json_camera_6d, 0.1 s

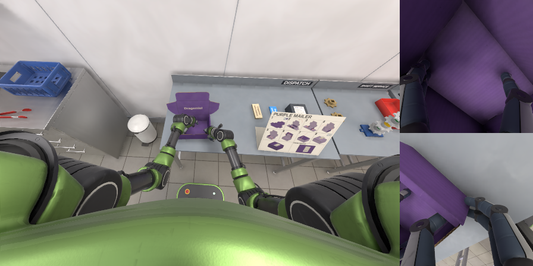R 74 27 970, -7 26 96, 73 67 -13, 9, tips 0 -22 142, 12 5 145, -12 2 144. L -76 -33 1020, -8 37 92, 76 -58 30, 126, tips 0 75 145, 12 -74 147, -12 -75 146. Base. Camera 916, 0 -44 -90
{"right": {"position": [0.074, 0.027, 0.970], "rotation": [0.684, -0.692, 0.231, 0.727, 0.675, -0.129], "gripper": 0.009, "thumb": [0.000, -0.022, 0.142], "index": [0.012, 0.005, 0.145], "middle": [-0.012, 0.002, 0.144]}, "left": {"position": [-0.076, -0.033, 1.020], "rotation": [-0.645, -0.727, 0.236, 0.760, -0.577, 0.300], "gripper": 0.126, "thumb": [0.000, 0.075, 0.145], "index": [0.012, -0.074, 0.147], "middle": [-0.012, -0.075, 0.146]}, "base": [0.000, 0.000, 0.000]}

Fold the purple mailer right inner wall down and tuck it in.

{"right": {"position": [0.074, 0.022, 0.970], "rotation": [0.697, -0.634, 0.335, 0.679, 0.734, -0.025], "gripper": 0.000, "thumb": [0.000, -0.009, 0.138], "index": [0.012, -0.012, 0.135], "middle": [-0.012, -0.009, 0.137]}, "left": {"position": [-0.077, -0.026, 1.027], "rotation": [-0.648, -0.724, 0.237, 0.758, -0.580, 0.299], "gripper": 0.117, "thumb": [0.000, 0.072, 0.147], "index": [0.012, -0.074, 0.147], "middle": [-0.012, -0.064, 0.150]}, "base": [0.000, 0.000, 0.000]}
